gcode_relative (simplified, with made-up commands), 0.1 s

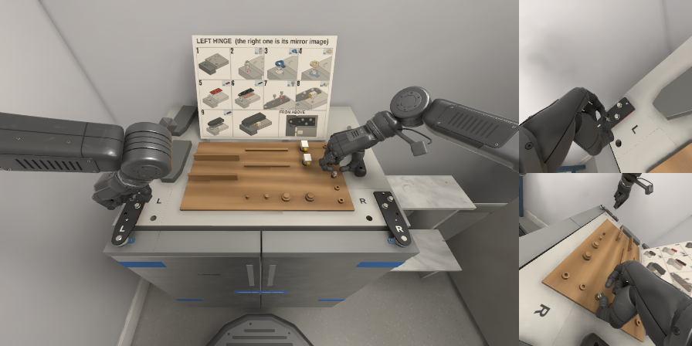R 509 -206 30, -1 8 -100, -2 100 8, 8, tips 17 30 106, 18 64 108, 6 43 74, -10 40 66, -22 39 60. L 401 291 52, 1 8 -100, -14 -99 -8, 1, tips 18 -34 106, 18 -56 108, 7 -45 63, -10 -42 56, -22 -42 51. Base. Head 0 43. Camera 129 -1 466, 65 0 -76, 0 -100 0

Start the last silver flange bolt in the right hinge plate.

T1 G91 G1 X-0.1 Y0.6 Z0.2 A0.0 B0.0 C0.0 S8.9
T2 G91 G1 X-4.0 Y10.3 Z-7.6 A-0.5 B-0.3 C4.7 S0.0
